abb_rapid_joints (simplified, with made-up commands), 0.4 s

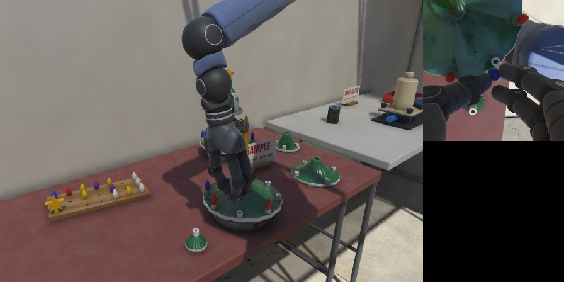R joints 87 65 -117 120 -70 -8 -5, 492 -421 868, -18 0 -98, -83 54 15, 2, tips 0 -13 176, 15 15 178, -15 8 176. Torso joints 837. Base. Camera 337 239 1268, 28 -89 -37, -95 -30 0
MoveAbsJ [86.8,65.4,-117.0,119.9,-70.4,-7.7,-4.7], v10, fine, tool0;
g_MoveTo 2.3;
Set_thumb [0.0,-13.1,175.5];
Set_index [15.2,15.2,178.2];
Set_middle [-15.2,8.2,176.0];
Set_torso [836.8];
Set_base [0.0,0.0,0.0];

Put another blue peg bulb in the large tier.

MoveAbsJ [85.8,66.0,-117.3,120.3,-69.8,-8.4,-5.1], v50, fine, tool0;
g_MoveTo 0.0;
Set_thumb [0.0,-7.4,173.3];
Set_index [15.2,6.9,175.0];
Set_middle [-15.2,8.7,175.5];
